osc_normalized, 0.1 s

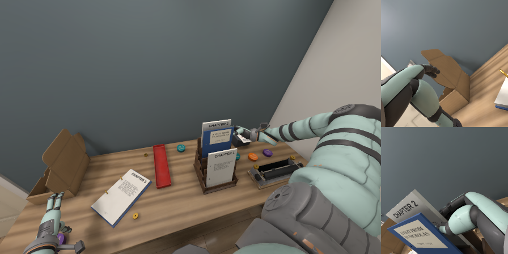R 382 -498 243, 33 94 -9, 92 -34 -20, 4, tips 13 29 105, 20 46 106, 6 47 106. L 501 185 100, 64 -6 -77, -76 7 -64, 81, tips 13 26 95, 18 -104 95, 3 -104 96. Base. Camera 108 -54 644, 62 -49 -61, -59 -81 5

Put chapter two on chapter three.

[0.003, 0.002, 0.000, 0.000, 0.000, 0.000, 1.00, 0.010, 0.051, -0.042, -0.008, -0.027, -0.020, -0.003, -0.026, -0.020, 0.000, 0.000, 0.000, 0.000, 0.000, 0.000, -1.00, 0.000, 0.000, 0.000, 0.000, 0.000, 0.000, 0.000, 0.000, 0.000, 0.000, 0.000, 0.000]
